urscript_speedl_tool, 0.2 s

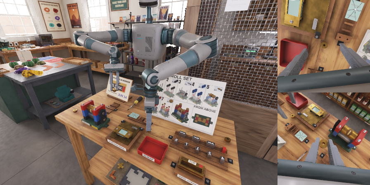R -162 355 740, 2 78 -63, -100 0 -3, 27. L 53 463 544, 0 100 -1, 12 1 99, 104. Base. Camera 538, 0 46 89, 100 1 0

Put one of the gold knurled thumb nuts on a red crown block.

speedl(in_tool([0.074, 0.220, 0.055, 0.05, 0.01, -0.05]), a=5) # right
rq_move(255) # right
speedl(in_tool([0.000, 0.000, 0.000, 0.00, 0.00, 0.00]), a=5) # left
rq_move(49) # left
set_base([0.000, 0.000, 0.00])
